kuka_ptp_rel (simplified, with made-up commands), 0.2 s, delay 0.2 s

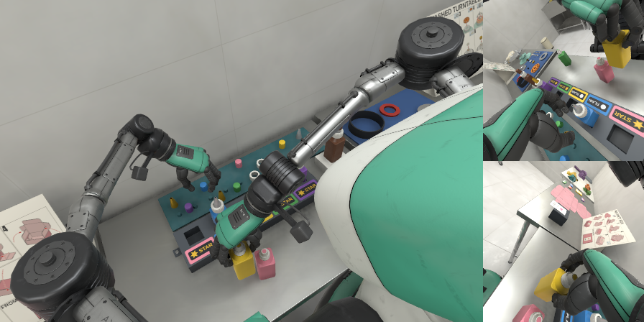R joints 110 22 -110 122 80 -35 23, 300 112 189, 0 1 -100, 13 99 1, 39, tips 15 20 124, 23 74 125, 6 74 125, -9 40 58, -21 40 53. L joints 93 32 -95 67 128 -81 -88, 517 107 180, -1 1 -100, 47 88 0, 35, tips 15 -22 125, 23 -71 126, 7 -72 125, -10 -40 63, -22 -40 57. Torso joints 285. Base. Camera 45 194 776, 61 -27 -74, -50 -86 -10

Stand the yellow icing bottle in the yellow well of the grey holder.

R: PTP_REL {A1 -1.23, A2 1.21, A3 -0.55, A4 -1.73, A5 -8.00, A6 -9.26, A7 19.09}
R: GRIP(24.0)
R: SET_ring({ring_x -0.7, ring_y 1.2, ring_z -1.2})
L: PTP_REL {A1 1.87, A2 4.24, A3 -5.07, A4 6.52, A5 -5.44, A6 14.36, A7 19.12}
L: GRIP(34.5)
SET_torso({t1 -1.2})
